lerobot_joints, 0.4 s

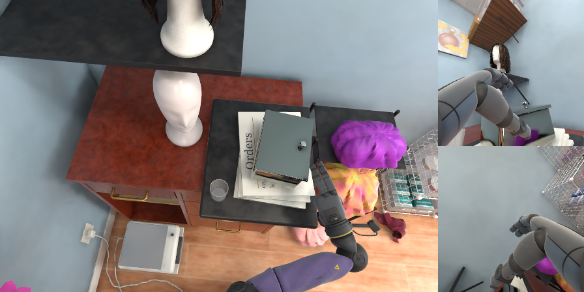R joints 16 -5 -7 144 0 -67 92, 494 -166 1122, 71 71 1, 70 -70 -11, 83, tips 17 -11 104, 26 92 107, 7 92 107. L joints 36 0 -68 83 -77 -94 115, 545 37 929, 93 16 -32, -18 -55 -81, 80, tips 17 8 105, 26 -88 107, 7 -88 107. Torso joints 320. Camera 273 307 1601, 45 1 -89, 9 -100 3
{"right_j1.pos": 16.2, "right_j2.pos": -4.8, "right_j3.pos": -7.3, "right_j4.pos": 144.5, "right_j5.pos": -0.2, "right_j6.pos": -67.4, "right_j7.pos": 91.8, "right_grip.pos": 100, "right_thumb_x.pos": 16.7, "right_thumb_y.pos": -10.8, "right_thumb_z.pos": 104.2, "right_index_x.pos": 26.3, "right_index_y.pos": 91.8, "right_index_z.pos": 106.6, "right_middle_x.pos": 7.2, "right_middle_y.pos": 91.8, "right_middle_z.pos": 106.6, "left_j1.pos": 36.5, "left_j2.pos": 0.4, "left_j3.pos": -67.9, "left_j4.pos": 82.7, "left_j5.pos": -76.6, "left_j6.pos": -94.1, "left_j7.pos": 114.9, "left_grip.pos": 97, "left_thumb_x.pos": 16.7, "left_thumb_y.pos": 7.5, "left_thumb_z.pos": 105.2, "left_index_x.pos": 26.3, "left_index_y.pos": -88.3, "left_index_z.pos": 107.1, "left_middle_x.pos": 7.2, "left_middle_y.pos": -88.3, "left_middle_z.pos": 107.1, "t1.pos": 319.7}

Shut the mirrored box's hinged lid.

{"right_j1.pos": 16.2, "right_j2.pos": -4.8, "right_j3.pos": -7.3, "right_j4.pos": 144.4, "right_j5.pos": -0.2, "right_j6.pos": -67.4, "right_j7.pos": 91.8, "right_grip.pos": 100, "right_thumb_x.pos": 16.7, "right_thumb_y.pos": -10.8, "right_thumb_z.pos": 104.2, "right_index_x.pos": 26.3, "right_index_y.pos": 91.7, "right_index_z.pos": 106.6, "right_middle_x.pos": 7.2, "right_middle_y.pos": 91.7, "right_middle_z.pos": 106.6, "left_j1.pos": 36.1, "left_j2.pos": -1.5, "left_j3.pos": -67.9, "left_j4.pos": 95.5, "left_j5.pos": -74.3, "left_j6.pos": -100.0, "left_j7.pos": 108.3, "left_grip.pos": 100, "left_thumb_x.pos": 16.8, "left_thumb_y.pos": 10.7, "left_thumb_z.pos": 104.6, "left_index_x.pos": 26.3, "left_index_y.pos": -91.9, "left_index_z.pos": 106.7, "left_middle_x.pos": 7.2, "left_middle_y.pos": -91.9, "left_middle_z.pos": 106.7, "t1.pos": 319.7}
